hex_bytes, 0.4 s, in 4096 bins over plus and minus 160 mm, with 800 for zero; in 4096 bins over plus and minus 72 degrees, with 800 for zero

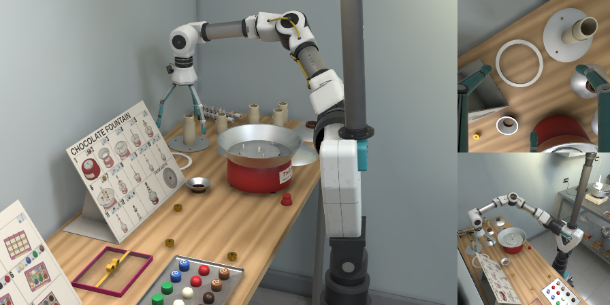R -143 928 2267, 1 100 0, 98 -1 19, 175, tips 0 -94 200, 82 47 200, -82 47 200. Base. Camera 1078, 0 42 91, 100 0 0

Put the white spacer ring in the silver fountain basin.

89162FA187FC8079F6000800800800800800800800800800800800800
